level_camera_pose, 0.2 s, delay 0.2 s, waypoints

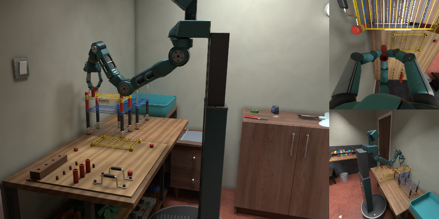R -413 287 1639, -1 100 1, 71 2 -70, 15, tips 0 -16 152, 13 7 152, -14 8 152. Base. Camera 603, 0 24 97, 100 -2 0
R397572660499600501571502430015t500500500i500500500m500500500 B500500500

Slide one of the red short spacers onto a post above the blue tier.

R402565685499600501557501418001t500510495i486492492m513493493
